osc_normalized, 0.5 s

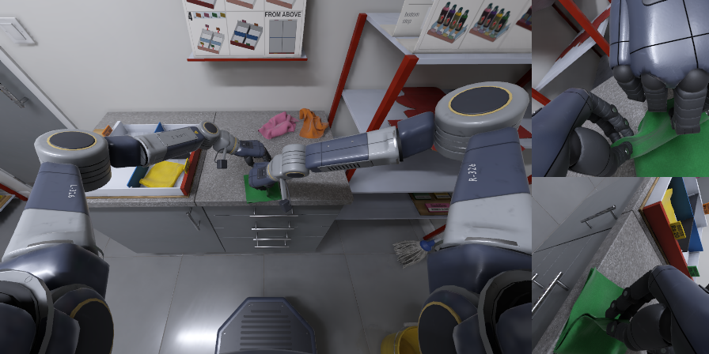R 502 1 78, 40 -20 -90, 10 98 -17, 0, tips 16 38 125, 25 52 126, 5 54 125, -10 43 56, -22 42 51. L 588 16 75, 5 -27 -96, -18 94 -27, 0, tips 16 -42 123, 24 -57 125, 6 -56 124, -10 -43 56, -22 -42 51. Base. Head 0 52. Camera 110 1 632, 61 0 -79, 0 -100 0

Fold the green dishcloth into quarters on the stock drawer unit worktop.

[-0.015, 0.150, -0.204, -0.198, -0.004, 0.092, 1.00, 0.000, 0.000, 0.000, 0.000, 0.000, 0.000, 0.000, 0.000, 0.000, 0.000, 0.000, 0.000, 0.000, 0.000, 0.000, -0.014, 0.145, -0.189, -0.099, -0.018, 0.002, 1.00, 0.000, 0.000, 0.000, 0.000, 0.000, 0.000, 0.000, 0.000, 0.000, 0.000, 0.000, 0.000, 0.000, 0.000, 0.000, 0.000, 0.000, 0.000, 0.000, 0.000]
